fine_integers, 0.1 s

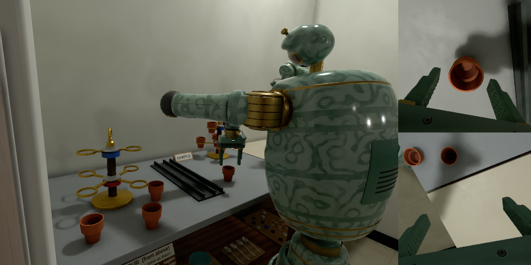R 453 -299 315, 1 0 -100, 100 0 1, 110. L 379 106 89, 1 -1 -100, 36 93 0, 72. Base. Camera -361 701 408, 85 -49 -20, -49 -87 4
45322,-29860,31501,22151,22200,73,11000,37948,10628,8893,5802,30799,-96,7162,0,0,0

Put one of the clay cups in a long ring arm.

45338,-29804,31687,22145,22185,89,11000,38499,10643,7745,5669,30816,-98,7161,14,-3,-1
